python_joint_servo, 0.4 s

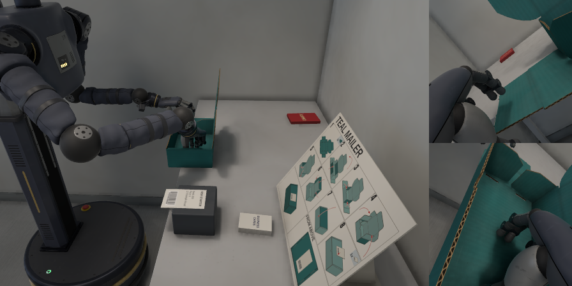R joints 53 30 -71 83 81 -54 -39, 527 -48 767, 1 0 -100, 18 98 1, 71, tips 16 3 125, 23 90 125, 6 89 125, -10 40 66, -21 39 59. L joints -23 12 -1 116 -6 -22 18, 468 250 764, 58 0 -82, -82 0 -58, 65, tips 15 -7 124, 24 -87 125, 6 -87 125, -10 -40 66, -21 -39 60. Torso joints 671. Base. Camera 663 -1011 1380, -4 86 -51, 100 4 -1
right.servo_j([0.922, 0.527, -1.239, 1.449, 1.418, -0.937, -0.688])
right.gripper.move(0.071)
right.move_thumb(0.016, 0.003, 0.125)
right.move_index(0.023, 0.090, 0.125)
right.move_middle(0.006, 0.089, 0.125)
right.move_ring(-0.010, 0.040, 0.066)
right.move_little(-0.021, 0.039, 0.059)
left.servo_j([-0.397, 0.217, -0.019, 2.031, -0.112, -0.379, 0.319])
left.gripper.move(0.065)
left.move_thumb(0.015, -0.007, 0.124)
left.move_index(0.024, -0.087, 0.125)
left.move_middle(0.006, -0.087, 0.125)
left.move_ring(-0.010, -0.040, 0.066)
left.move_little(-0.021, -0.039, 0.060)
torso.move(0.671)
base.move(0.000, 0.000, 0.000)

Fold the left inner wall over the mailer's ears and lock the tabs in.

right.servo_j([0.911, 0.518, -1.244, 1.422, 1.425, -0.933, -0.712])
right.gripper.move(0.066)
right.move_thumb(0.012, 0.010, 0.124)
right.move_index(0.024, 0.089, 0.125)
right.move_middle(0.006, 0.094, 0.127)
left.servo_j([-0.312, 0.174, -0.020, 2.052, -0.139, -0.431, 0.308])
left.move_thumb(0.016, -0.007, 0.124)
left.move_middle(0.006, -0.088, 0.126)
